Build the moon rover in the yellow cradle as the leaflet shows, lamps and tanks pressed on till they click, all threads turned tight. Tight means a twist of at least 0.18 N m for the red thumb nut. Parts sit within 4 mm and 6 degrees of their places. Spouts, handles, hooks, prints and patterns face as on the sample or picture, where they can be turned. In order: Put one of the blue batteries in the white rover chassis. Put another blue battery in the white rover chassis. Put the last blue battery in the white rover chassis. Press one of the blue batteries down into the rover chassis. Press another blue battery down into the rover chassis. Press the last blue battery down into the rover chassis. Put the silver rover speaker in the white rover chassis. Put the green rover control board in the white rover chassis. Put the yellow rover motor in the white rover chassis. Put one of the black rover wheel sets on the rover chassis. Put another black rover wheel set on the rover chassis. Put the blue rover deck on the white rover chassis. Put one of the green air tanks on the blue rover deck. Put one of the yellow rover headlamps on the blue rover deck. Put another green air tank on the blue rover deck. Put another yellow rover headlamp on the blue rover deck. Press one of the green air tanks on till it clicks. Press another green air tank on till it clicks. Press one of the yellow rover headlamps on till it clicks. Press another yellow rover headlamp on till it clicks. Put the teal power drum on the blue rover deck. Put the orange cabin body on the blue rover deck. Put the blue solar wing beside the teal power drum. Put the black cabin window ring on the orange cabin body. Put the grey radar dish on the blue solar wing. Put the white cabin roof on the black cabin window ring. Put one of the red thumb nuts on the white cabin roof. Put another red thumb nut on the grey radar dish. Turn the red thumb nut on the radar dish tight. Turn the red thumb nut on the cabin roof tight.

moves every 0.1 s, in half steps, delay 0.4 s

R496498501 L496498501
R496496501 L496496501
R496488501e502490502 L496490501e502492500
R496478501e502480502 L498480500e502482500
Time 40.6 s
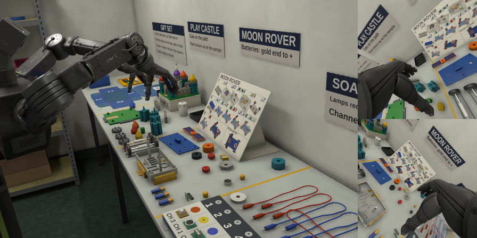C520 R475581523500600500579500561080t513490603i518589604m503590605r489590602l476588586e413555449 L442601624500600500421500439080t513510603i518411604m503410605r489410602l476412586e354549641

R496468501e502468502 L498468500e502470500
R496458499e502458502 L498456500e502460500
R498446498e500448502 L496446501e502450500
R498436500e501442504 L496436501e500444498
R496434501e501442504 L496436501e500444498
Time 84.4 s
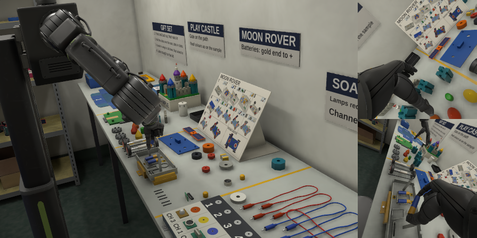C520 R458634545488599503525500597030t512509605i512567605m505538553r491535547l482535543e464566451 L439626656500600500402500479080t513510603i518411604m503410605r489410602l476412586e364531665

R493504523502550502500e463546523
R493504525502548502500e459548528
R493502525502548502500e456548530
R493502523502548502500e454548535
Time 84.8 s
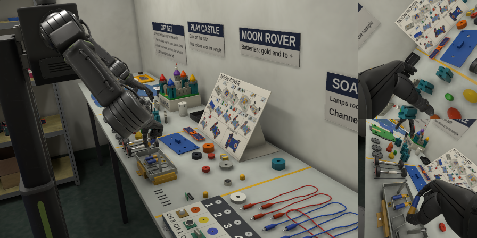C520 R458635550488599507552500586030t512509605i512567605m505538553r491535547l482535543e457574453 L439626656500600500402500479080t513510603i518411604m503410605r489410602l476412586e364531665

R493508523502550502500e453548539
R493516523502550500500
R493538523502546500500
R493572519502540500500
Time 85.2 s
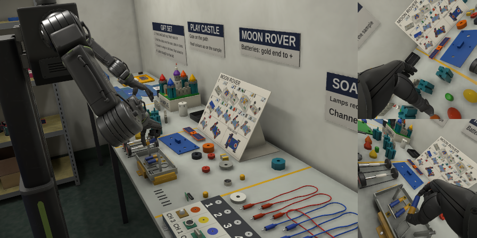C520 R457636554489599511573500568030t512509605i512567605m505538553r491535547l482535543e450582458 L440626656500600500402500479080t513510603i518411604m503410605r489410602l476412586e364531665

R494588515502530500500
R495580507502518500500
R496558503
R498536498500504500500
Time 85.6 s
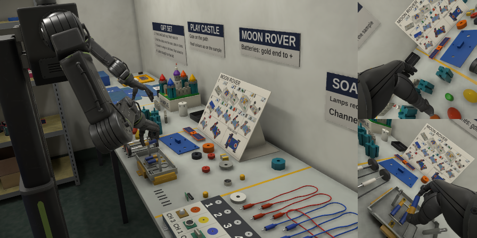C520 R456642558492599515589500546030t512509605i512567605m505538553r491535547l482535543e441590465 L439626656500600500402500479080t513510603i518411604m503410605r489410602l476412586e364531665

hold
R499508496
hold
hold
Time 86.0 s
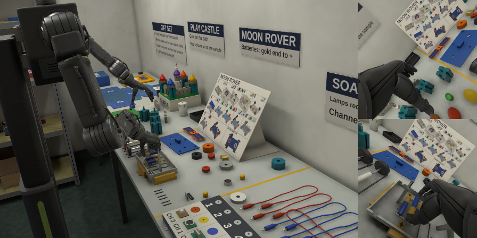C520 R456653560493598516592500539030t512509605i512567605m505538553r491535547l482535543e436593469 L439626656500600500402500479080t513510603i518411604m503410605r489410602l476412586e364531665

hold
R500512500e507498505
R502522500
R502524500
R500516500
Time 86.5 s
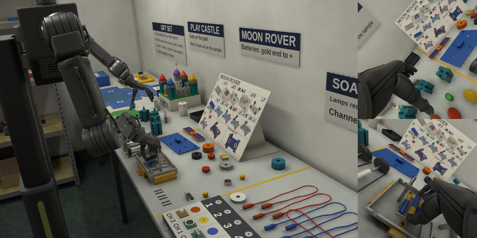C520 R456654560493599516592500538030t512509605i512567605m505538553r491535547l482535543e436593469 L439627656500600500402500479080t513510603i518411604m503410605r489410602l476412586e364531665

R500508498
Rt501510499i501491499
Rt500504500i500497500
Rt500499500i500501500
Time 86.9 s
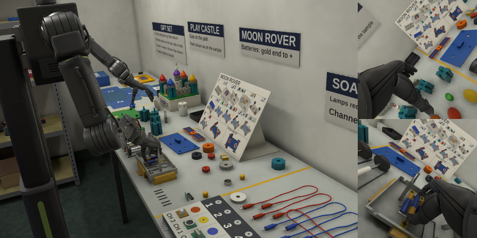C520 R456657560493599516592500538030t512509605i512567605m505538553r491535547l482535543e436593471 L440627656500600500402500479080t513510603i518411604m503410605r489410602l476412586e364531665

Rt500499500i500501500
Rt500498500i500502500
Rt500498500i500503500
Rt500496500i500506500
Ri500506500
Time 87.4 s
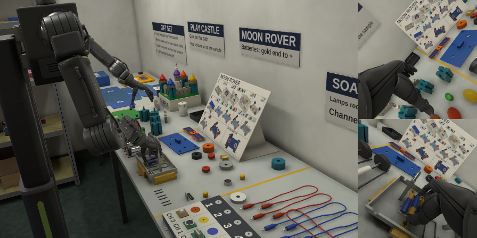C520 R456658560493598516592500538033t512507605i512567605m505538553r491535547l482535543e436593471 L439627656500600500402500479080t513510603i518411604m503410605r489410602l476412586e364531665

Rt500498500i500505500
Rt500501500m500500501r500500501l500500501
Ri500501500m500499505r500498503l500499503
Ri500499500m500500505r500499505
